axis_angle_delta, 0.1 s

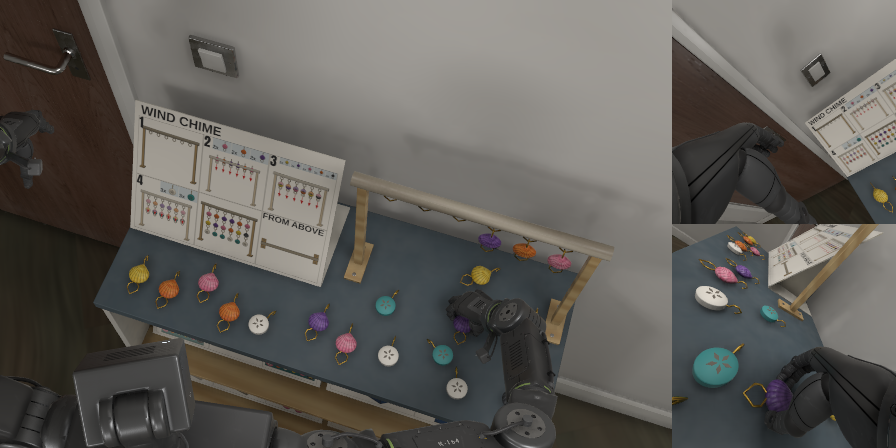R 480 -422 772, 0 0 -100, 65 76 0, 34, tips 12 17 104, 20 64 105, 5 63 105, -8 34 53, -17 33 48. L 477 308 1237, 0 0 -100, -100 0 0, 81, tips 13 10 103, 18 -89 104, 3 -90 105, -11 -90 102, -24 -88 86. Base. Camera -169 -264 2455, 44 7 -90, 15 -99 0

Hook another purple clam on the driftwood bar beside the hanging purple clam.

right position: 0.0 0.0 1.3; gripper: 1.9; thumb: 0.2 1.5 -0.3; index: -0.1 -1.0 -0.2; middle: 0.0 -0.7 -0.2; ring: 0.0 0.0 -0.2; little: 0.1 0.0 -0.2
left position: 0.0 0.0 0.0
base: 0.0 0.0 0.0
